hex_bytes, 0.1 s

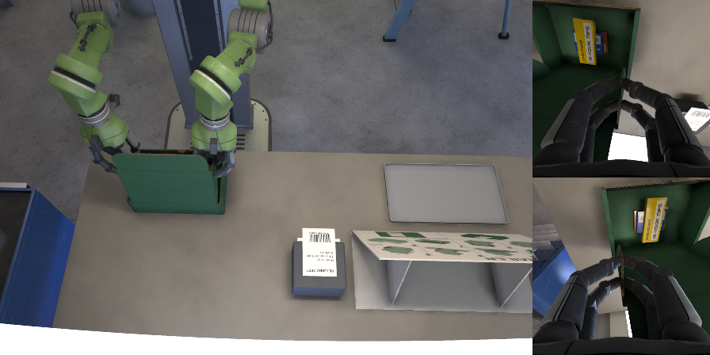R -328 895 489, 9 98 -17, 99 -11 -8, 0, tips 19 -5 146, 18 7 146, -18 6 146, -18 -6 146. L -122 897 482, -11 98 -17, 99 11 2, 0, tips 18 6 146, 18 -6 146, -18 -7 146, -18 5 145. Base. Camera 1898, 0 89 45, 100 0 0

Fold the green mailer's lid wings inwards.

86F7F98127F97227EDFFF80080080080080080080080080080080080086180881580D72F81DFFF800800800800800800800800800800800800800800800
